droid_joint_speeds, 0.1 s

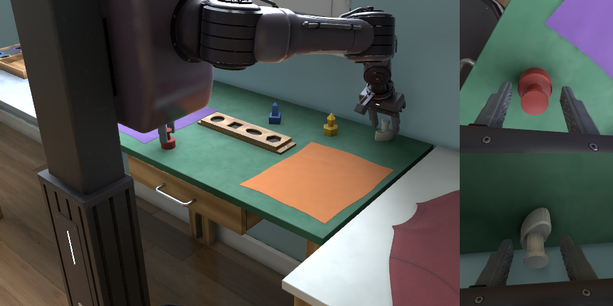R joints 80 23 -104 50 -49 -7 118, 711 -205 779, 40 1 -92, -1 100 0, 53. L joints 92 64 -124 132 -64 -20 93, 292 238 781, 0 0 -100, 86 50 0, 55. Torso joints 690. Base. Camera -552 -809 1430, 64 61 -47, 68 -73 -4

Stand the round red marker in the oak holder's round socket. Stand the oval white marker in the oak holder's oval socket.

[0.00, -0.05, -0.01, -0.08, -0.02, 0.03, -0.02, 0.84, -0.01, -0.02, 0.00, -0.03, 0.02, 0.01, -0.01, 0.84, 0.000, 0.000, 0.000, 0.00]
